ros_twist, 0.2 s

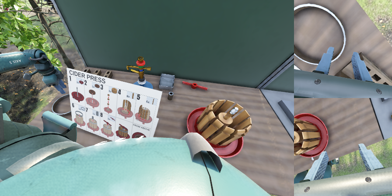R 338 -391 312, 27 0 -96, 0 -100 0, 66. L 334 664 73, 0 0 -100, 74 67 0, 40. Base. Head 22 50. Camera 100 28 535, 59 24 -77, 37 -93 0

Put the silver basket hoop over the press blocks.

right_twist: {linear: {x: 0.000, y: 0.000, z: 0.000}, angular: {x: 0.00, y: 0.00, z: 0.00}}
right_gripper: {position: 0.066}
left_twist: {linear: {x: 0.001, y: 0.011, z: -0.090}, angular: {x: 0.00, y: 0.00, z: 0.00}}
left_gripper: {position: 0.040}
cmd_vel: {linear: {x: 0.000, y: 0.000}, angular: {z: 0.00}}
head: {pan: 0.00, tilt: 0.00}
